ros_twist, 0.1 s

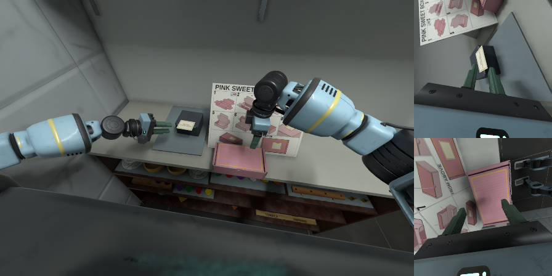R 514 -107 1003, 3 -1 -100, -100 2 -3, 80. L 545 252 966, 58 -66 -47, -24 41 -88, 25. Base. Head 9 49. Camera 118 12 1419, 65 10 -75, 15 -99 0

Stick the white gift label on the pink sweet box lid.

right_twist: {linear: {x: 0.000, y: 0.000, z: 0.000}, angular: {x: 0.00, y: 0.00, z: 0.00}}
right_gripper: {position: 0.080}
left_twist: {linear: {x: 0.024, y: 0.039, z: -0.005}, angular: {x: -0.30, y: 0.08, z: 0.16}}
left_gripper: {position: 0.025}
cmd_vel: {linear: {x: 0.000, y: 0.000}, angular: {z: 0.00}}
head: {pan: 0.00, tilt: 0.00}
